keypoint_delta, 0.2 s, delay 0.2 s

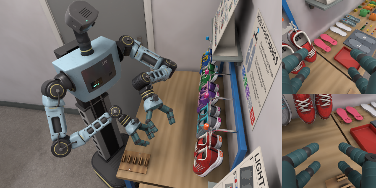R -64 875 602, 70 55 -45, -54 0 -84, 31, tips 19 -24 131, 19 24 131, -19 24 131, -19 -24 131. L 16 705 556, 37 56 -74, -90 1 -44, 69, tips 18 43 131, 19 -42 131, -19 -42 131, -19 43 131. Base. Camera 1835, -8 67 73, 99 12 0

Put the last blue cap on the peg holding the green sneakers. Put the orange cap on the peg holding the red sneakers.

done
